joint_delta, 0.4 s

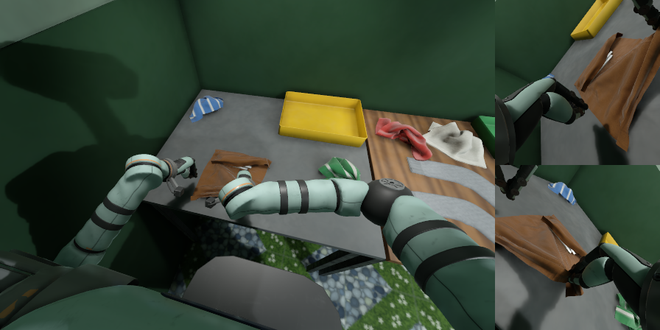R joints 69 9 -82 101 58 -116 135, 384 114 862, 9 1 -100, 99 13 9, 0, tips 11 33 105, 18 40 105, 3 42 105. L joints -3 37 -1 130 53 -86 41, 394 298 859, 8 -1 -100, -99 14 -9, 0, tips 11 -39 102, 20 -42 105, 2 -42 105. Torso joints 265. Base. Head 14 49. Camera 120 21 1382, 56 16 -81, 25 -97 -2

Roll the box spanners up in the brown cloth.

R501501501502502498500500t506535480i496478487m501488493 L481488489501491504481535t499523502i501479501m500479501 B500500500 E499500
